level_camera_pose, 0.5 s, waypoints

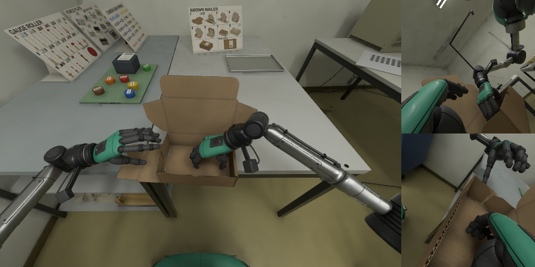R 30 450 250, 0 100 1, -99 0 10, 66, tips 15 7 124, 21 88 125, 4 88 125, -13 90 122, -28 92 108. L -152 366 241, 82 53 22, -54 84 0, 96, tips 15 12 123, 21 -104 125, 4 -106 126, -13 -107 122, -28 -105 102. Base. Head 0 34. Camera 1187, 0 75 66, 100 0 0
R507613313500600501401500510066t500500500i500500500m500500500r500500500l500500500 L462591310582553522446584500096t500500500i500500500m500500500r500500500l500500500 B500500500 E500500

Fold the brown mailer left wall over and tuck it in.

R508615312501600500401501510068t500499500i500501500m500501501 L436594306581552527447585497096t500500499i500498500l500501501
